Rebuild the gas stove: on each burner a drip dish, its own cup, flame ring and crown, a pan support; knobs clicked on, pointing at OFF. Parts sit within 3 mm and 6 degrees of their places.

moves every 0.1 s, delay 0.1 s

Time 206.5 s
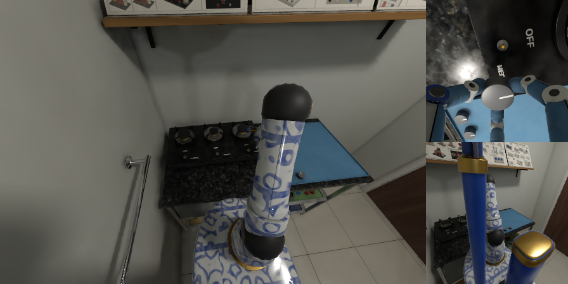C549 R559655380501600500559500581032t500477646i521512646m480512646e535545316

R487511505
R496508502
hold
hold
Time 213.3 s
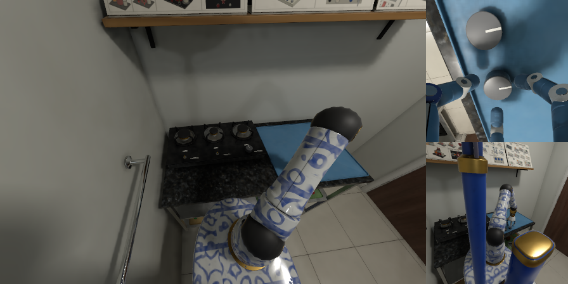C549 R624682349500600500557500582051t500467646i529517647m471517647e575561318

R500511500t500502501i497498500m503498500
R500507500t500508500i493495500m508495500
Rt500512500i489494500m511494500
R500500500t500505499i498499499m503498499
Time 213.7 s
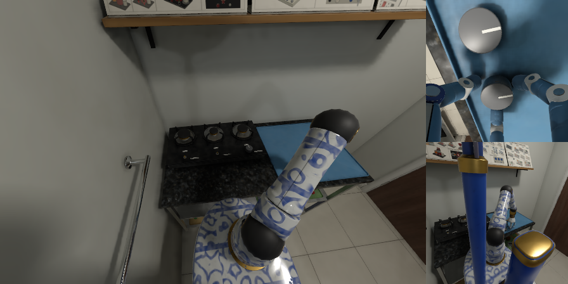C549 R624685349500600500557500582038t500473647i523513647m477513647e576563319

Rt500509497i489494495m511494495
Rt500519491i475485485m525486485
Rt500529484i464479474m536479474
Rt500529483i464479474m536479474
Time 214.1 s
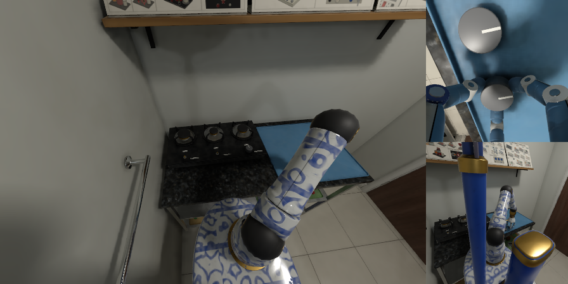C549 R624685349500600500557500582032t500476646i521512646m479512646e576563319

R500498500
R499491500
R494482501
R479475504
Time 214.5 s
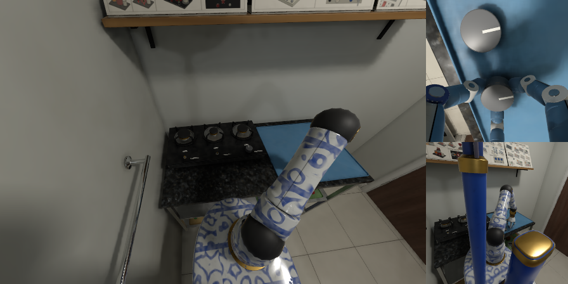C549 R623681349500600500557500582032t500477645i521512646m479512646e574560318

R463473508
R450476512
R442480514
R438483514
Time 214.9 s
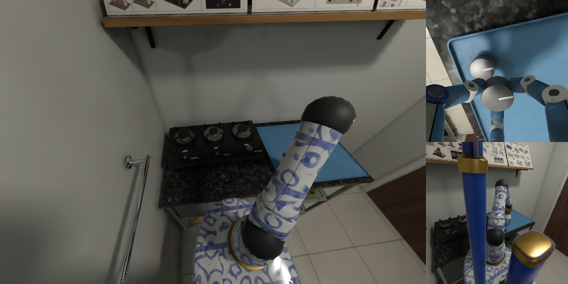C549 R603671354501600500557499582032t500477645i521512645m479512646e559550315

R437486514500499501500
R438487514
R438487514
R437487515
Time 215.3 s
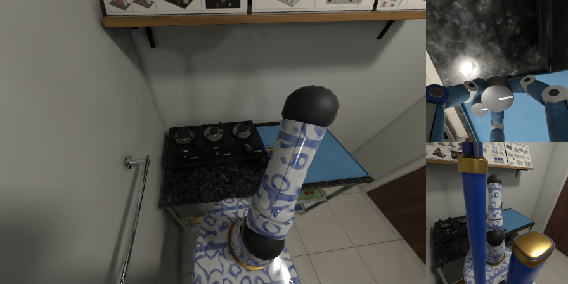C549 R576665360500600500556500583032t500477645i521512645m479512646e544543312

R438487515
R439488514
R439488514
R438487515
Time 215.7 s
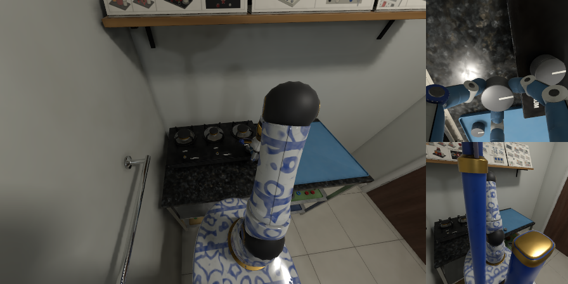C549 R549659366500600500557500582032t500477645i521512645m479512646e532540308

R438488515500499500500e474499496
R438490514e474501499
R440492514
R447496513
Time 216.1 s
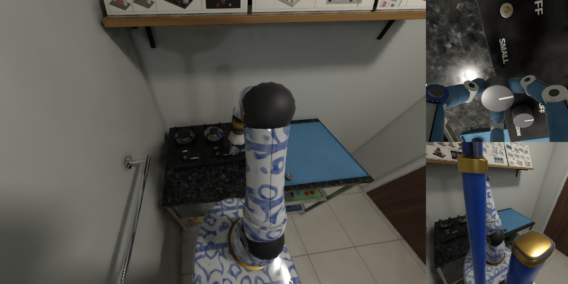C549 R522655372501600500556500583032t500477645i521512645m479512646e521541308

R456501510
R472508506
R487511503
R497508501
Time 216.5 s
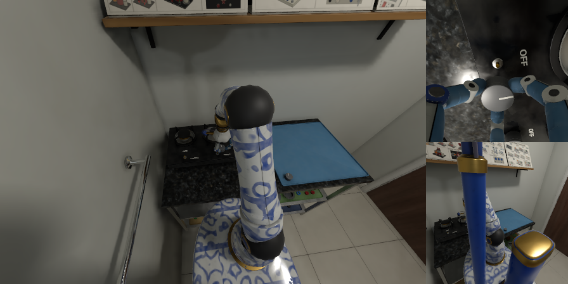C549 R509657375501600499556500583032t500477645i521512645m479512646e515544311

R500503500
hold
hold
R495501500
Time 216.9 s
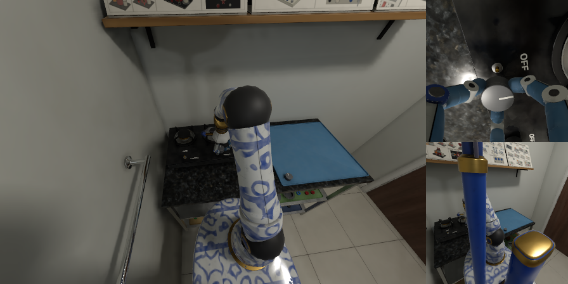C549 R508658375500600500556500583032t500477645i521512645m479512646e515544311

R490503500500501501500
R489505500
R492505500500501500500
R495504500501502500500
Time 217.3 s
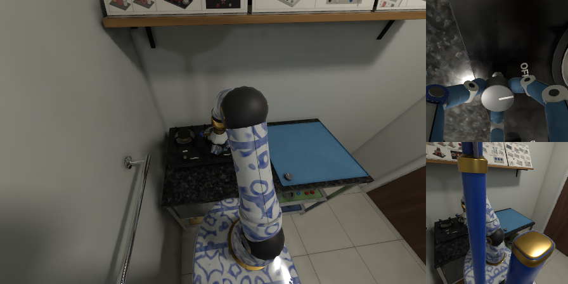C549 R504660375500600499557501582032t500477645i521512645m479512646e514545312

R497504500
R499505500
R500506500
R500506500
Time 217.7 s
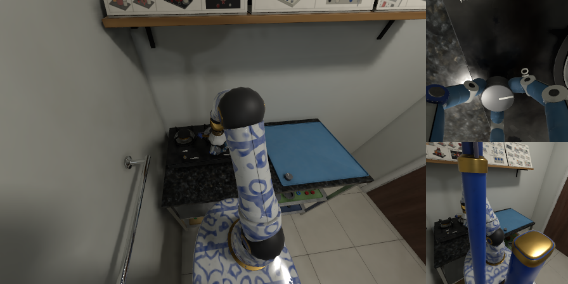C549 R504662375500600500558500582032t500477645i521512645m479512646e513546313

R500506500
hold
hold
hold
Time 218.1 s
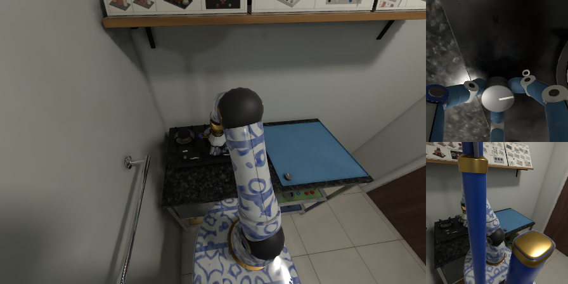C549 R504664375500600500558500582032t500477645i521512645m479513645e513546314

R500503500
hold
R499501500
R500498500
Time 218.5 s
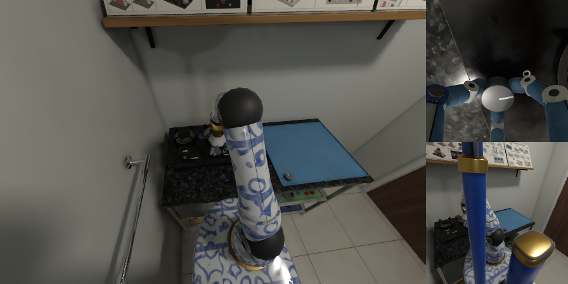C549 R504664375500600500558500582032t500477645i521512646m479513646e512546314

R501499500
R501501500
R500502500
R500503500
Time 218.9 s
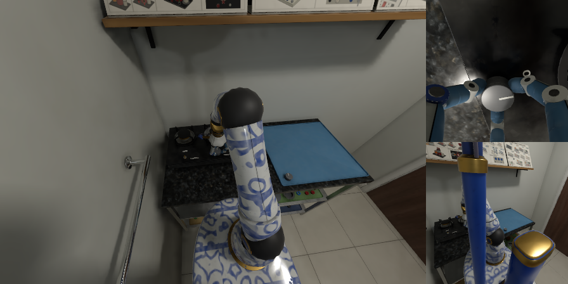C549 R504665375500600500558500582032t500477645i521512646m479513646e513547314

R500503500
R500503500
R500502500499500501500
R500502500
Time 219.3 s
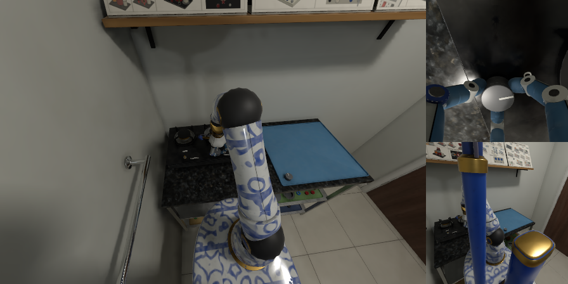C549 R504666375499600500558501582032t500477645i521512646m479513646e513547315

R500503500
R500504499
hold
R500504500
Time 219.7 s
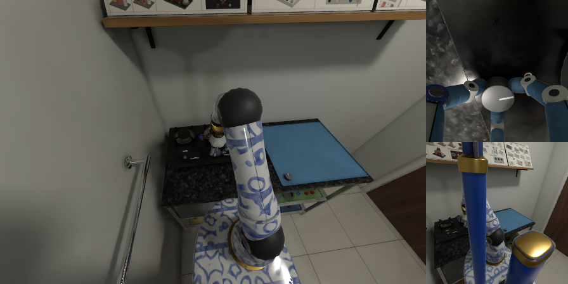C549 R504666375499600500558501582032t500477645i521512645m479513645e513547316

hold
hold
R500503500
hold
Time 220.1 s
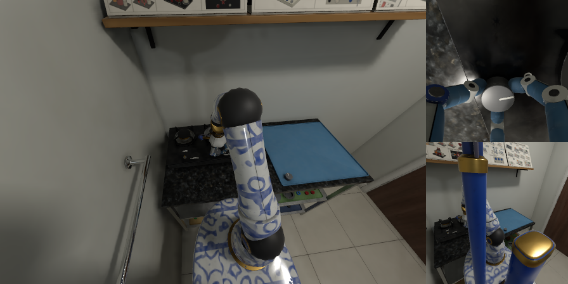C549 R504666375499600500558501582032t500477645i521512645m479513645e513547316

R500500500
Rt500527485i464480474m534478475
hold
hold
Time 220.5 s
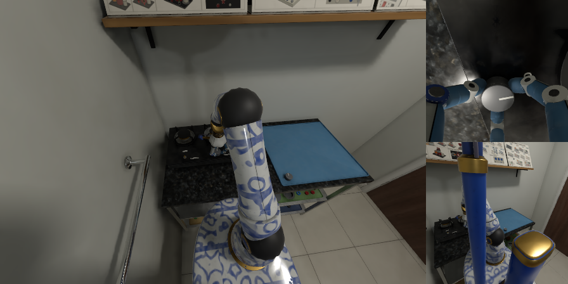C549 R504666375499600500558501582032t500477645i520513645m479512646e513547315

hold
R500501500
R500502500
R500505500
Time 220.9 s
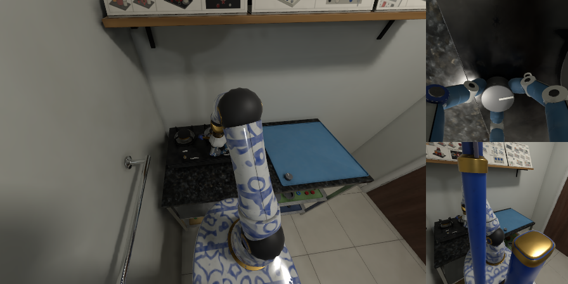C549 R504666375499600500558501582032t500477645i520513645m479512646e513547316

R500508500
R500510500
R500512500i465479474m536480474
hold
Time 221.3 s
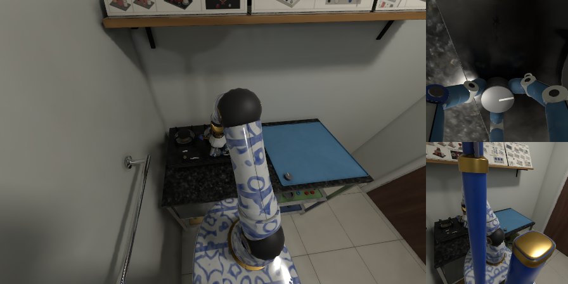C549 R504667376499600500558501582032t500477645i520513645m479512645e512548317

hold
R500506500
R500502500
R500499500
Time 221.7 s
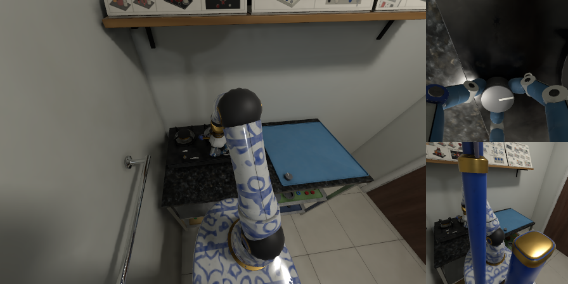C549 R504666375499600500558501581032t500477645i520512645m479512645e513548316

R500498500
R499498500
hold
R500498500
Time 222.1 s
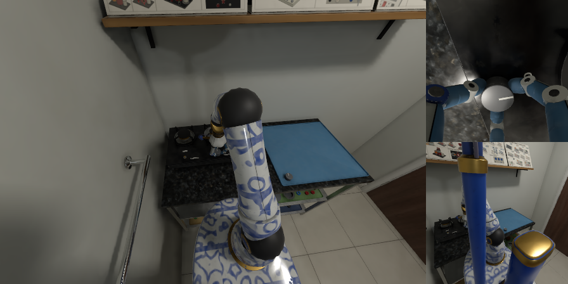C549 R504666375499600499558501581032t500477645i520512645m479512645e513547315

hold
Rt500522490i472484483m528484483
Rt500508497i490494496m511494496
R500499500t500499500i500500501m500500501
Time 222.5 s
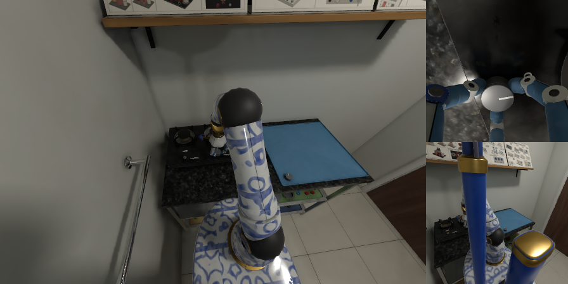C549 R504666375499600499558501581033t500476645i521513646m479512646e513547315

Ri501501500m499501500
Rt500499499i501501499m499501499
Rt500499499i501501499m499501499
R500499500t500494500i505503500m495503500
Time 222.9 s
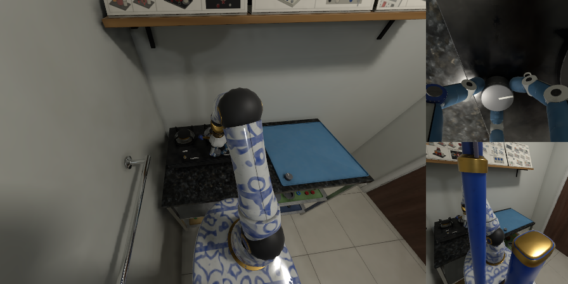C549 R504666375499600500558501582038t500474645i523514646m476514646e513547315

R500491500t500492501i506503500m494504500
R503482499500499500500t500495501i504502500m496502500
R520480494500495500500t500498501i503501500m498501500
R540484488500489500500
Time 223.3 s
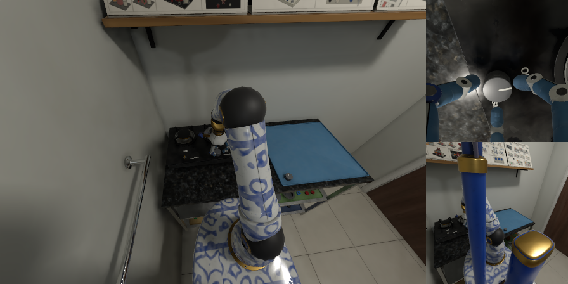C549 R508660374499600500555501583050t500467646i528517646m471517646e516544312

R554492485500482500500i501500501
R561501483500477500500
R563506482499474499500t500499500
R563508481499474499500
